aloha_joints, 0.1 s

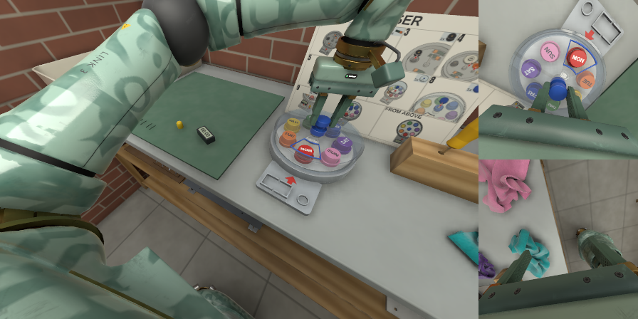R joints 43 139 -23 100 -80 110 -136, 359 -523 218, 0 0 -100, -100 -1 0, 110. L joints 128 11 -92 73 -115 120 42, 599 37 108, -1 0 -100, -36 93 1, 32. Torso joints 128. Base. Head 32 50. Camera 237 41 332, 55 34 -77, 53 -85 0
[2.227, 0.200, -1.598, 1.270, -2.005, 2.094, 0.738, 0.29, 0.757, 2.434, -0.398, 1.747, -1.394, 1.915, -2.371, 1.00, 0.128, 0.000, 0.000, 0.000, 0.557, 0.874]

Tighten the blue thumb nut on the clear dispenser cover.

[2.247, 0.207, -1.627, 1.277, -1.962, 2.057, 0.286, 0.25, 0.756, 2.435, -0.397, 1.744, -1.393, 1.917, -2.374, 1.00, 0.127, 0.000, 0.000, 0.000, 0.556, 0.874]
